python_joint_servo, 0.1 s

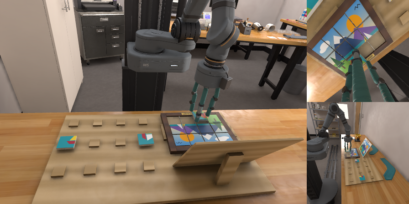R joints -65 60 21 133 -9 30 -2, 396 162 58, 0 -1 -100, 0 -100 1, 59. Torso joints 736. Base. Camera 931 -130 483, -81 16 -56, 14 99 8
arm.servo_j([-1.134, 1.051, 0.375, 2.314, -0.160, 0.526, -0.026])
arm.gripper.move(0.059)
torso.move(0.736)
base.move(0.000, 0.000, 0.000)

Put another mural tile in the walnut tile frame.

arm.servo_j([-1.142, 1.044, 0.387, 2.311, -0.136, 0.510, -0.027])
arm.gripper.move(0.048)
